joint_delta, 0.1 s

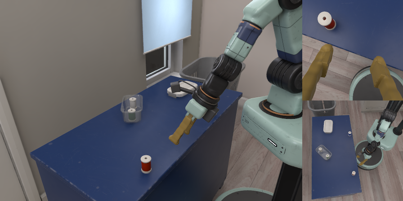R joints -3 12 138 -66 15 -66, 352 -38 106, 40 -21 -89, -72 -68 -16, 60. Torso joints 498. Camera 579 486 502, -23 -86 -46, -96 27 -3

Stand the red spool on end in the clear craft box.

R567502498471405394500
